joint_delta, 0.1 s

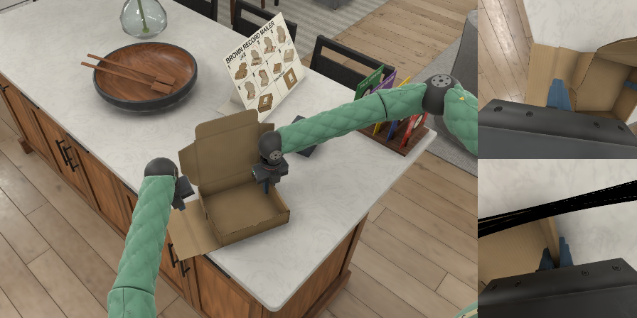R joints 89 22 -106 88 89 -73 78, 825 12 934, 1 0 -100, -20 -98 0, 9. L joints 74 51 -77 90 87 -77 26, 879 311 1009, 11 -24 -97, -21 -95 21, 0. Torso joints 760. Base. Camera 141 614 2049, 56 -39 -73, -58 -82 0

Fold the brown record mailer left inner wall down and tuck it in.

R499500500498502499498491 L495498515423561455422501 B500500500
